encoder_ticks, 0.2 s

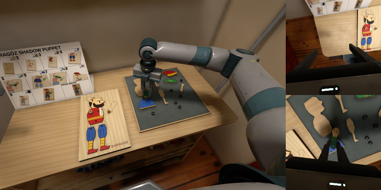R joints 75 37 -79 106 79 -95 104, 582 -174 72, 0 0 -100, -59 -81 0, 26. L joints 104 64 -83 107 -78 107 -135, 529 409 295, 0 0 -100, 0 -100 0, 128. Torso joints 630. Base. Head -16 49. Camera 131 -21 603, 63 -18 -75, -28 -96 0
2906,2471,1144,3259,2948,971,3226,26,3232,2782,1106,3269,1161,3266,512,128,630,0,0,2048,1866,2602

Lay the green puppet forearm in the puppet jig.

2916,2382,1129,3242,2945,966,3299,0,3233,2782,1106,3269,1161,3266,512,128,630,0,0,2048,1866,2602
